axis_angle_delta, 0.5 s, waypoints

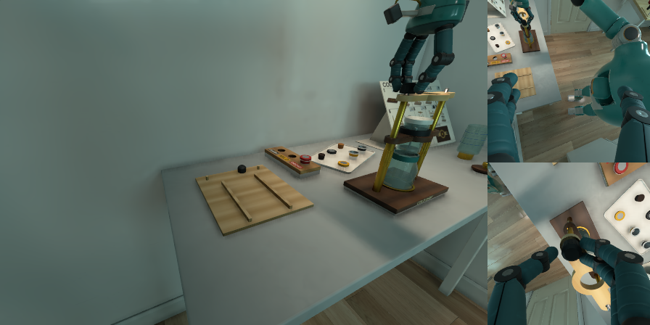R 569 -409 1033, 0 0 -100, 98 -18 0, 28, tips 0 -23 145, 12 22 146, -12 22 146. L 380 85 1381, -16 -67 -72, -98 5 17, 126, tips 0 75 145, 12 -74 147, -12 -74 147. Base. Head -9 24. Camera 199 -14 1051, 90 -14 -41, -15 -99 0

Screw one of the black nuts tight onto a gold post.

right position: 0.2 -0.3 0.0; rotation: 0.00 0.00 1.00 62.3; gripper: 2.7; thumb: 0.0 0.0 0.0; index: 0.0 0.0 0.0; middle: 0.0 -0.1 0.0
left position: 0.0 0.0 0.0; rotation: -0.53 -0.16 -0.84 0.5
base: 0.0 0.0 0.0
